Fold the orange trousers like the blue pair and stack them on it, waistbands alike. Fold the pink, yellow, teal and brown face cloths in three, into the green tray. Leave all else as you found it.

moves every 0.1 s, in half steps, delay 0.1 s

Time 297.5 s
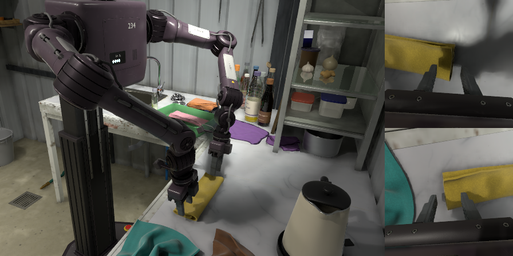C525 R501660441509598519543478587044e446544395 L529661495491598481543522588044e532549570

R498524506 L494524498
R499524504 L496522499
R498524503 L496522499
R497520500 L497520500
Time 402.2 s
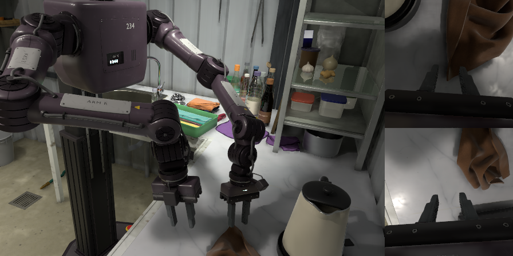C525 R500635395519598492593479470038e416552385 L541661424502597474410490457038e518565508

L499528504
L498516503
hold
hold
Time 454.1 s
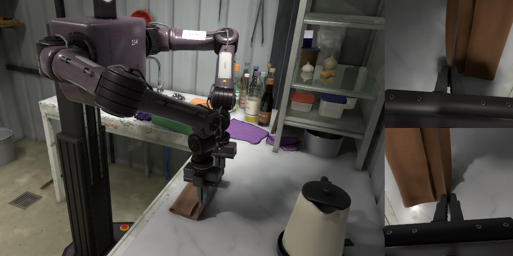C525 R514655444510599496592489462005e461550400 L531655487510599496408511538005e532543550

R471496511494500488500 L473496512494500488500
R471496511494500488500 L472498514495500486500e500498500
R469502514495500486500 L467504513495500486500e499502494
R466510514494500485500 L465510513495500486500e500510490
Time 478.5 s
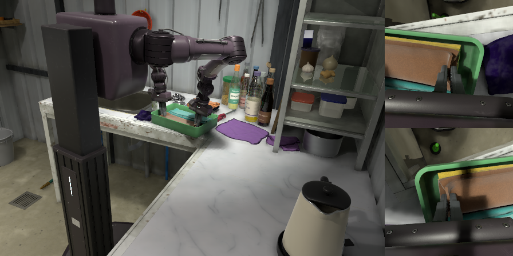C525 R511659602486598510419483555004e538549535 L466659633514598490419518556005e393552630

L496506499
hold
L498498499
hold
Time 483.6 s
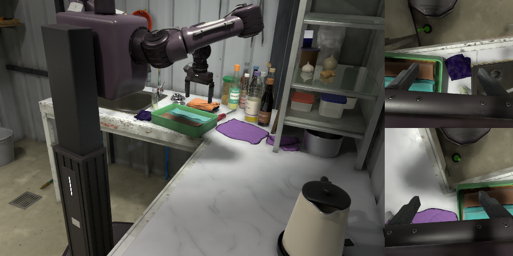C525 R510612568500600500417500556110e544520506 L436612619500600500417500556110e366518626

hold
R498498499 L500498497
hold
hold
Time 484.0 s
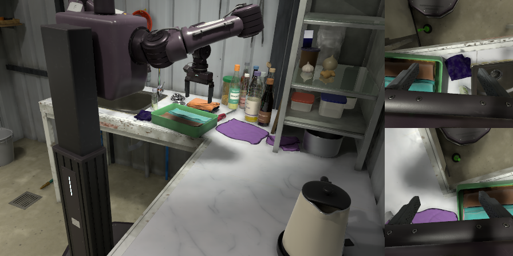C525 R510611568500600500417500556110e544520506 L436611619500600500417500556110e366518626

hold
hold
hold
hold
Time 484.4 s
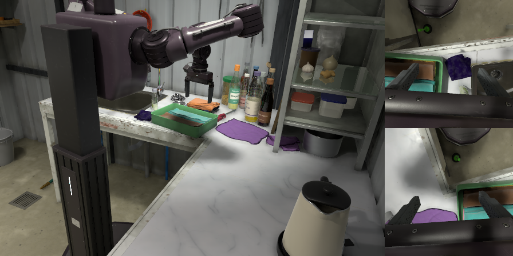C525 R510611568500600500417500556110e544520506 L436611618500600500417500556110e366518626

hold
hold
hold
hold
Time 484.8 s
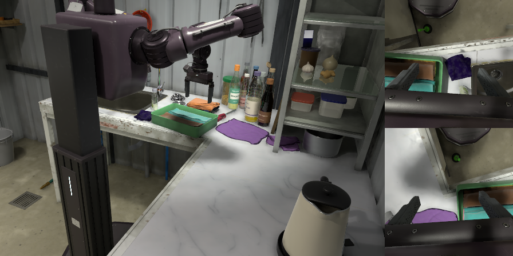C525 R510611568500600500417500556110e544520506 L436611618500600500417500556110e366518626

done
